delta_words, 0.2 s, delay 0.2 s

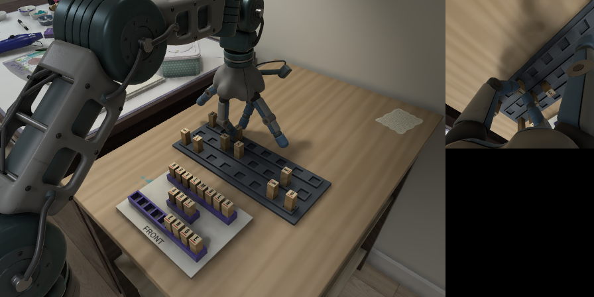R 25 445 604, 0 100 0, -68 0 -73, 13, tips 0 -15 158, 124 0 138, 0 17 158, -124 0 138. Base. Camera 499, -2 65 76, 100 3 0

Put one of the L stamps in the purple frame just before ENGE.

R up 7 close 13t500510494i490500508m500483491r509500507 B500500500
